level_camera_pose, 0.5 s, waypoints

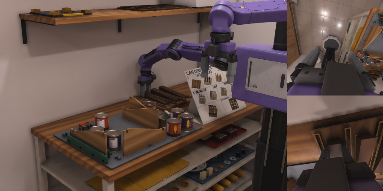R 19 677 2072, 0 100 0, 71 0 70, 39. L 257 311 1151, 0 100 0, -70 0 71, 94. Base. Camera 1599, 0 31 95, 100 -1 0
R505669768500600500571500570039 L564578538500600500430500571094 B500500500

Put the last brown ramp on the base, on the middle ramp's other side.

R505669768500600500571500570050
